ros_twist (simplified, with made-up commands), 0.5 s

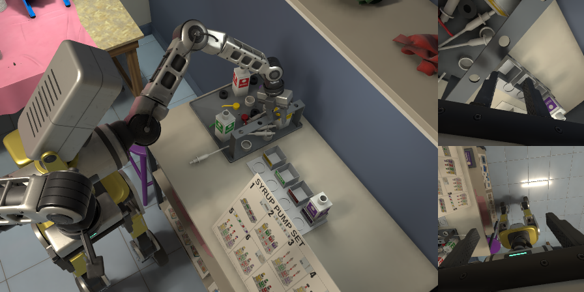R 340 -25 586, 0 0 -100, 0 -100 0, 110. L 146 691 184, 30 3 -95, 88 36 30, 42. Base. Camera 642 -20 1302, -40 36 -84, 62 78 4

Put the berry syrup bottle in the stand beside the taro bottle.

right_twist: {linear: {x: 0.000, y: 0.000, z: 0.000}, angular: {x: 0.00, y: 0.00, z: 0.00}}
right_gripper: {position: 0.110}
left_twist: {linear: {x: -0.259, y: 0.067, z: 0.019}, angular: {x: 0.42, y: 0.33, z: -1.15}}
left_gripper: {position: 0.042}
cmd_vel: {linear: {x: 0.000, y: 0.000}, angular: {z: 0.000}}
